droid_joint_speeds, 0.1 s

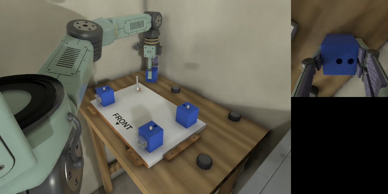R joints -48 103 103 48 72 89 -110, 849 277 40, 0 0 -100, 93 36 0, 50. Torso joints 592. Base. Camera 214 -207 410, 65 54 -54, 63 -78 -2

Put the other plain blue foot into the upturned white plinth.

[0.00, 0.00, 0.00, 0.00, 0.00, 0.00, 0.00, 0.65, 0.000, 0.000, 0.000, 0.00]
